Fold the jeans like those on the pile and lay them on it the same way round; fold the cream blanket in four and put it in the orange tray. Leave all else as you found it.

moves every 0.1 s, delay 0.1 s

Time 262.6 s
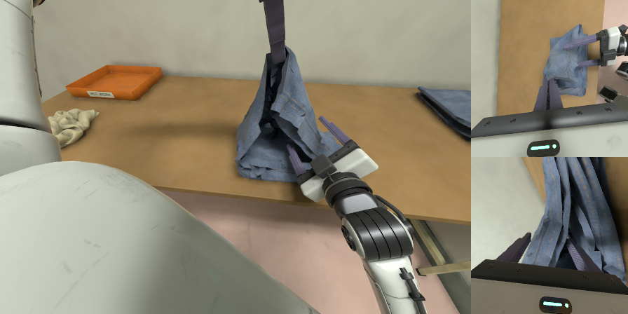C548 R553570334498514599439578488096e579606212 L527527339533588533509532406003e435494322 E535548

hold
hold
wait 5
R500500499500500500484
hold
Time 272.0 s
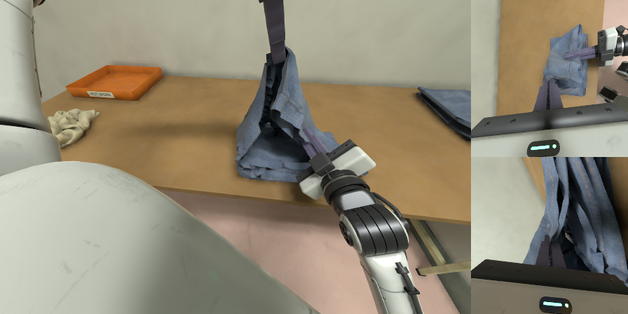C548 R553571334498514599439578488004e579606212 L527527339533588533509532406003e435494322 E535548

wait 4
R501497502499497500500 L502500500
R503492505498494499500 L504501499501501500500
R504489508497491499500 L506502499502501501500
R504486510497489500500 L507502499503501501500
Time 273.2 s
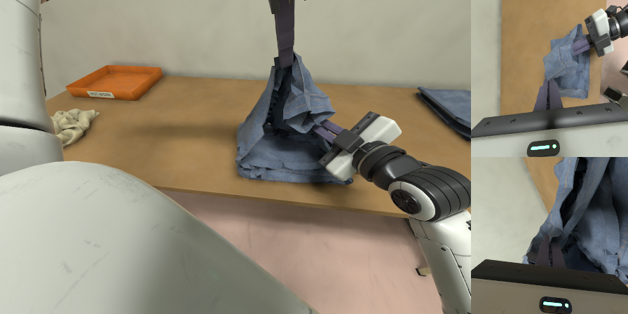C548 R557563340475521595445577468004e597593219 L532528338532587537506537407003e439493322 E535548

R506493510498488498500e524471507 L508503498
R506495510498488496500 L508504498
R507496510499488495500 L508504498500501500500
R508496511499489495500 L508504499
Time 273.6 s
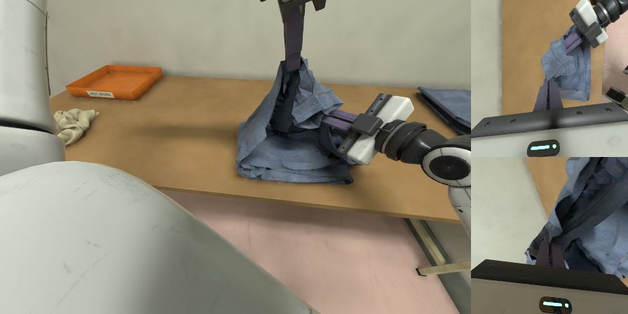C548 R560560345458527587458579456004e608577224 L536530337532587538505538408003e443492322 E535548

R507497511499489495500 L509504499
R506497510500488495500 L509505498
R508497510500488494500 L508505497
R508497511500489494500 L508505497
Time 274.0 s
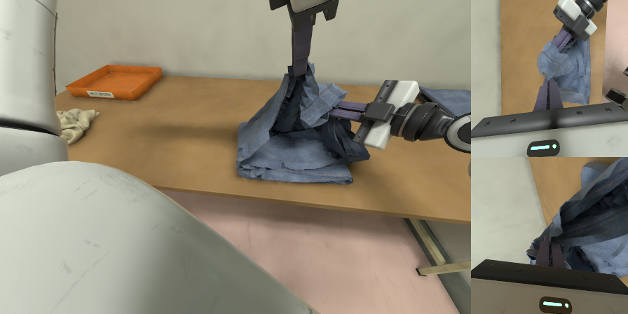C548 R564558350446531578472581449004e609570230 L540532337532587538505538408003e446492322 E535548

R508498512500489494500 L508505498
R508499511499489494500 L508506498
R507499510499490495500 L508505498
R506500509500491495500 L507504498
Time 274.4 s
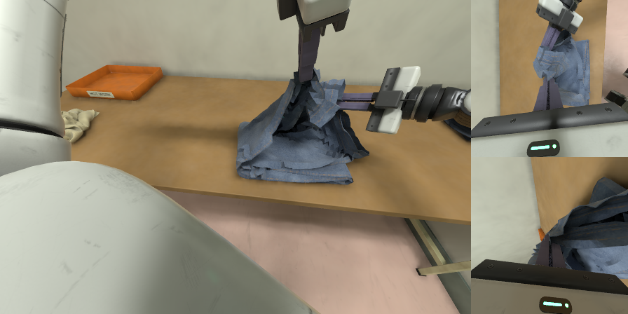C548 R567558354437536569486582445004e606564237 L543535336532587538505538408003e448492323 E535548

R506501507500493496500 L505504498
R505500505500495497500 L504503499
hold
hold
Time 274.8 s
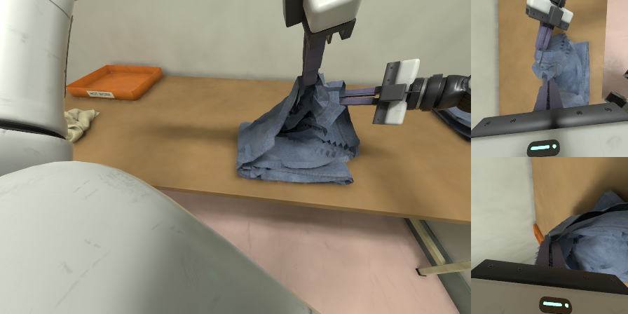C548 R569558357433539563496583444004e603557245 L545536335532587538505538408003e451492323 E535548

hold
hold
hold
L500500499
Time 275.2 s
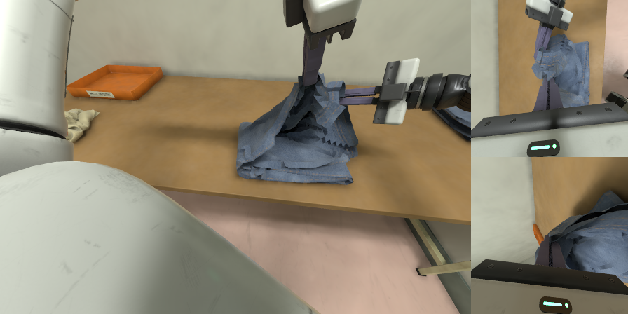C548 R569558357433539563496583444004e603557245 L545536335532587538505538408003e451492323 E535548

hold
L500500499
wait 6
R501500499 L500500499 B500500502
R501500498 L501500497 B501500504
R501499496 L501499496 B503500507
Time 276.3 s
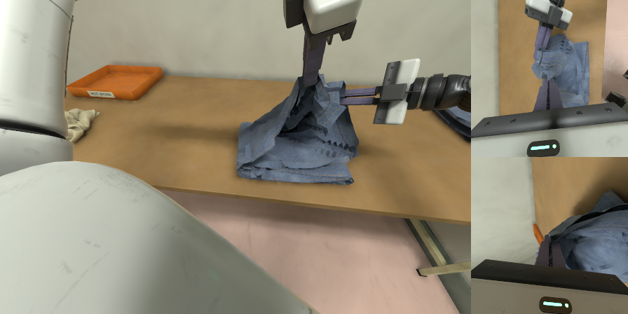C548 R569558357433539563496583444004e603557244 L545536334532587538505538408003e451492323 E535548

R502499495500501500500 L501499496500501500500 B504500509
R503500494 L502500495500502500500 B504500510
R504500492500501500500 L504500493 B505500512
R506500490500502500500 L505500491500502500500 B506500514
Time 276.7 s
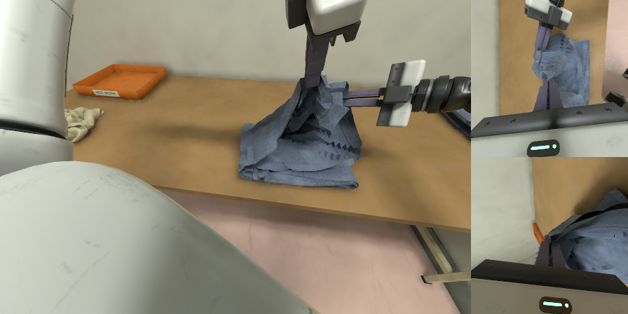C548 R570558354434539564495583444004e605558242 L546536333532587537503539408003e452492323 E535548

R507500489500502500500 L506500490500503500500 B507500516
R509500487500502500500 L507499489500503500500e504495497 B507500517
R509500485500502500500 L508499489500503500500 B507500519
R510500484500503500500 L508499488500503499500 B508500520
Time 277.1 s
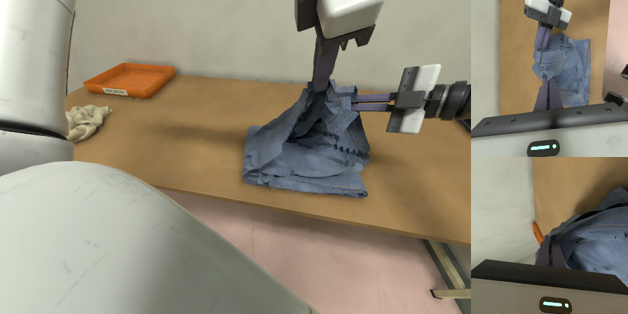C548 R574558348437539567492583444004e609562235 L549536328534587536499539408003e454490322 E535548

R511500484500503500500 L508500486500503499500 B509500521
R512500482500503500500 L509500485500504500500 B509501522
R513499481500504500500e513504477 L510500484500504500500 B509501523
R513500480500504500500 L510499484500504500500 B509500524
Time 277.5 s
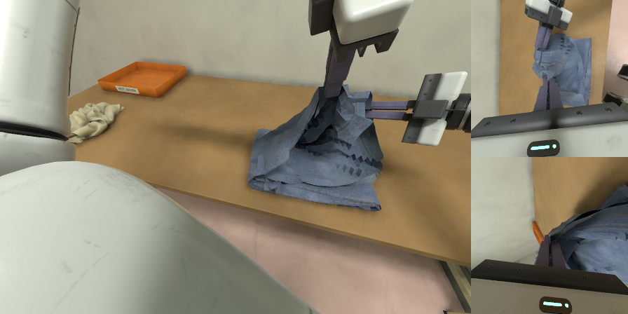C548 R580558341441539570489583445004e614565226 L553536321536587534494539408003e458489321 E535548

R513500479500504500500 L511499483500505500500 B510500524
R514500478500504501500 L512500482500505500500 B510500524
R514500478500504500500 L511500483500504500500e510495495 B510500523
R513500478500504500500 L511500482499505500500e510495495 B509500523
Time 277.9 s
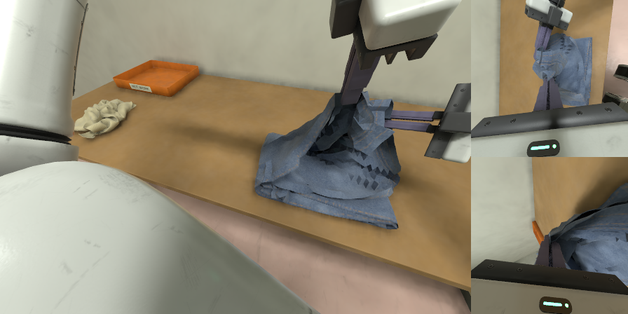C548 R586558331446539574485583446004e619567215 L558536314538587532488539409003e463488319 E535548

R513499478500504500500 L510499482500505500500 B509500523
R512499478500504500500 L509500483500504499500 B509500522
R511500479500504500500 L509500483500504499500 B509500521
R511500480500503500500 L509500483500505500500 B508500520
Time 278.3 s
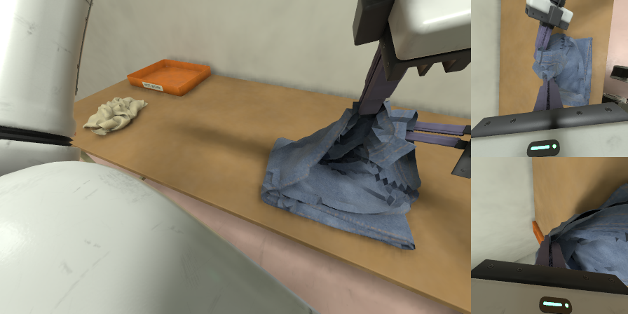C548 R590558323450539578482583447004e621568205 L561536307540587530483539409003e466487317 E535548

R510500480500503500500 L509499484500504500500 B508501519
R510500481500503500500 L508500485500504500500 B507501518
R509500482500503500500 L507500486500504500500 B507500517
R509499483500503500500 L507500486500504500500 B506500515
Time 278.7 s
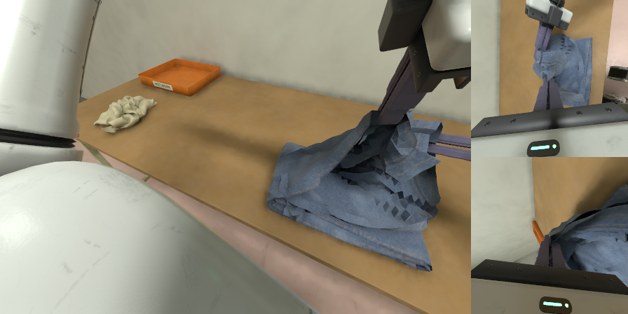C548 R595558314454539580479583448004e622568194 L565536300542587527477539411003e470486316 E535548

R509500484500503500500 L507499487500503500500 B505500512
R507500486500503500500 L506500489500503500500 B504500510
R506500488500503500500 L505499491 B503500509
R506500491 L505499493500502499500e503497496 B503500507
